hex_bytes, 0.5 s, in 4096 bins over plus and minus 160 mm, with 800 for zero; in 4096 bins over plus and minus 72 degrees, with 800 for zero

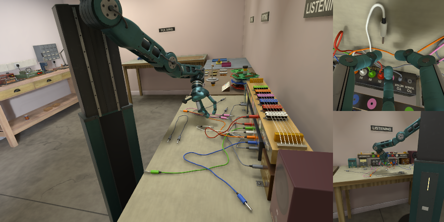R 189 432 957, 37 88 -29, 68 -5 73, 28, tips 0 -22 153, 19 11 152, -19 11 152. Base. Camera 505, -4 38 92, 100 10 0

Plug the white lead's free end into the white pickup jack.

7F27737C07CCB6253ECF7800800800800800800800800800800800800
